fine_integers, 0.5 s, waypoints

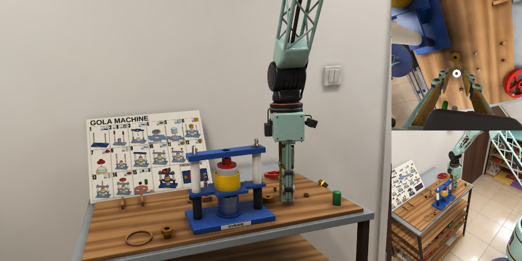R 789 -311 923, 0 0 -100, 83 -55 0, 43. Base. Camera 144 268 1270, 90 -41 -18, -42 -90 -6
78916,-31135,92282,-27693,-14826,-32,4273,0,0,0

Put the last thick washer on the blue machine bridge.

78927,-31166,92176,-27707,-14831,-47,1775,-1,5,0
